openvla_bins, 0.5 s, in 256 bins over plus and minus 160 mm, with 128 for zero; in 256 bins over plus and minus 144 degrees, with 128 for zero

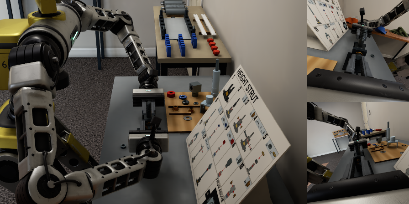R -15 71 1129, -2 -42 91, 100 -1 2, 19. L -15 48 1237, 2 66 -75, -100 1 -2, 16. Base. Camera 669, 0 -89 -46

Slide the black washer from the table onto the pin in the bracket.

130 141 141 130 128 128 0 128 128 128 128 128 128 0 128 128 128
